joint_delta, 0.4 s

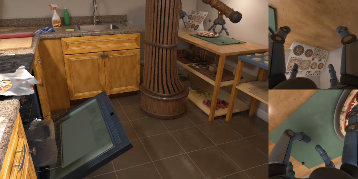R joints 64 59 -93 116 60 -99 65, 584 -272 882, 1 1 -100, 97 -25 1, 28, tips 0 -24 163, 143 0 160, 0 24 163, -146 0 158. L joints 26 11 -24 125 -1 -99 -37, 686 302 946, 58 10 -81, -68 60 -42, 195, tips 0 110 179, 110 0 179, 0 -110 179, -110 0 179. Torso joints 368. Base. Camera -1848 -1466 1353, 61 66 -43, 74 -68 0

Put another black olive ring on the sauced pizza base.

R642517439554498524381501t500500500i504500496m500500500r500500500 L499502500500500498501500 T499 B500500500
